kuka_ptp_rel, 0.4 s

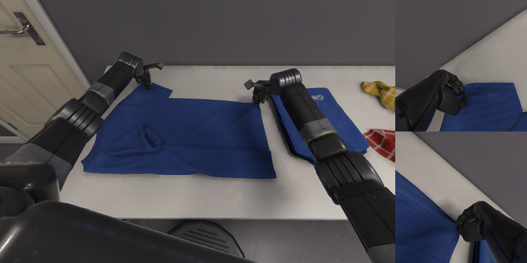R joints 55 8 -43 54 28 -59 15, 660 -82 861, 0 0 -100, 97 25 0, 0, tips 17 45 122, 22 57 126, 4 54 124, -12 50 122, -27 51 109. L joints 54 31 -40 43 32 -52 29, 658 425 834, 0 0 -100, -92 -39 0, 15, tips 16 -36 121, 21 -64 124, 4 -68 124, -12 -66 122, -28 -69 109. Torso joints 344. Base. Head 15 54. Camera 69 20 1425, 55 15 -82, 26 -97 0

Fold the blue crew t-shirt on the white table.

L: PTP_REL {A1 0.02, A2 -0.02, A3 0.00, A4 -0.05, A5 0.01, A6 0.02, A7 -0.02}
L: GRIP(12.8)
L: SET_thumb({thumb_x 0.2, thumb_y -2.8, thumb_z 0.1})
L: SET_index({index_x 0.0, index_y 1.9, index_z 0.6})
L: SET_middle({middle_x 0.1, middle_y 3.9, middle_z 1.5})
L: SET_ring({ring_x 0.0, ring_y 2.7, ring_z 0.0})
L: SET_little({little_x 0.9, little_y 2.8, little_z 0.0})
